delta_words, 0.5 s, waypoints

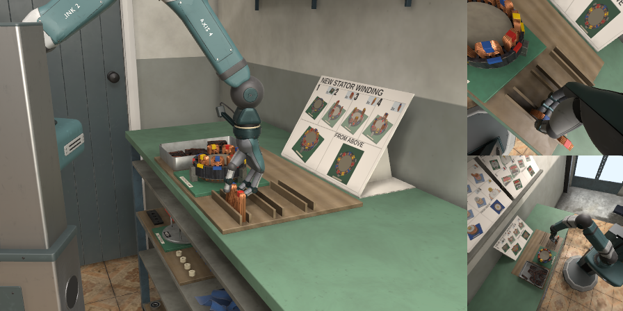R -6 400 1029, -55 80 -24, 74 60 32, 12, tips 15 35 124, 24 62 125, 6 63 125. Base. Camera 462, 0 29 96, 100 1 0

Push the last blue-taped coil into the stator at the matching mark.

R right 9 up 11 away 4 tipaway 0 close 12t501506498i499495498m499493498 B500500500
